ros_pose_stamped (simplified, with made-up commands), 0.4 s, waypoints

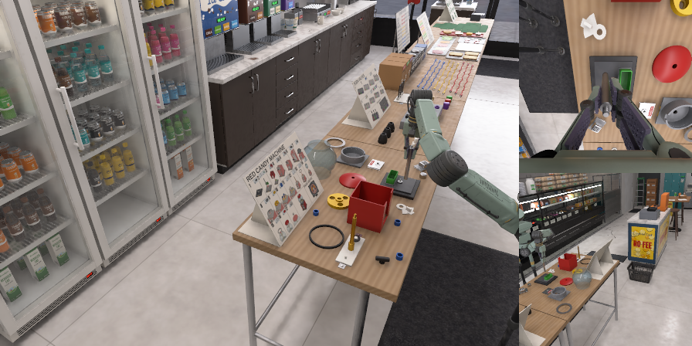R 667 -219 195, -1 1 -100, 100 -1 -1, 14. Base. Camera 503 1302 998, 43 -73 -53, -87 -49 -3
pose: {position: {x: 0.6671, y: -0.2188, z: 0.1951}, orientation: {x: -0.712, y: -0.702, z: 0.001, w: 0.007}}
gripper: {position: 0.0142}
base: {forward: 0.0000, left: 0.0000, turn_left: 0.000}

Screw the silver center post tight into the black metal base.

pose: {position: {x: 0.6886, y: -0.2494, z: 0.1804}, orientation: {x: -0.712, y: -0.702, z: -0.001, w: 0.001}}
gripper: {position: 0.0065}
base: {forward: 0.0001, left: 0.0001, turn_left: 0.000}
